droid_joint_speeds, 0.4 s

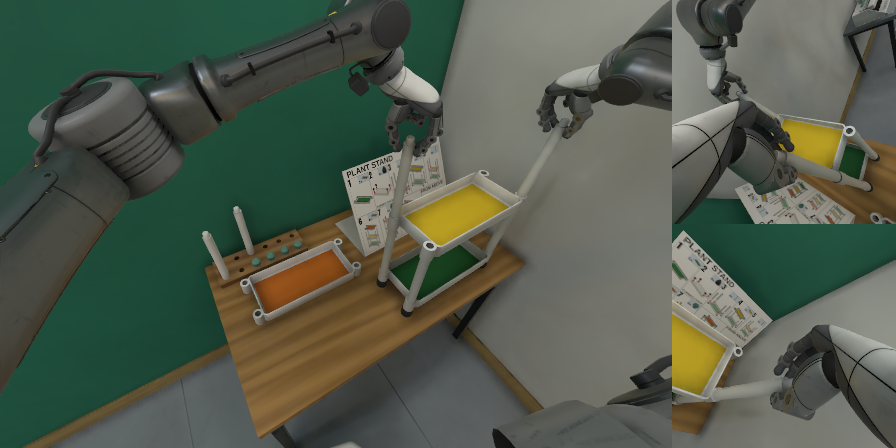R joints 5 100 1 110 69 -62 18, 565 -635 486, 4 -37 -93, 100 6 1, 23, tips 15 30 134, 27 69 135, 6 70 135, -11 47 61. L joints 97 9 -58 74 98 -66 -29, 578 -290 486, 17 -6 -98, 32 95 0, 22, tips 16 -32 134, 27 -68 135, 6 -72 135, -12 -46 60. Torso joints 694. Base. Head -15 45. Camera 134 -26 775, 68 -18 -71, -26 -97 0

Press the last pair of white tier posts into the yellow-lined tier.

[0.26, 0.10, -0.08, -0.08, 0.21, -0.11, -0.11, 0.77, -0.001, 0.003, 0.000, 0.000, 0.003, 0.000, 0.000, -0.003, 0.000, 0.000, -0.002, 0.012, 0.16, 0.00, 0.09, -0.14, 0.12, -0.11, -0.04, 0.76, 0.000, 0.000, 0.000, -0.003, -0.003, 0.000, 0.003, 0.006, 0.000, 0.000, 0.001, 0.017, -0.001, 0.000, 0.000, 0.000, 0.00, 0.00]
